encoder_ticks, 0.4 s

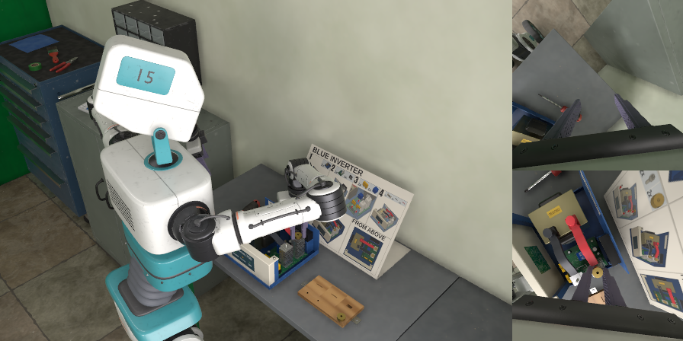R joints 101 24 -113 98 -82 70 5, 449 -90 114, 0 0 -100, 91 -42 0, 24. L joints 95 88 -96 141 -109 84 -151, 358 354 177, 32 12 -94, 39 89 24, 80. Torso joints 377. Base. Camera -339 -1123 1285, 43 69 -58, 84 -55 -4
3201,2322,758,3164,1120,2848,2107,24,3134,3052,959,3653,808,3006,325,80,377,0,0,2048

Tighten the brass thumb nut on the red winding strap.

3224,2311,728,3163,1140,2825,2729,0,3134,3053,959,3653,807,3005,325,80,377,0,0,2048
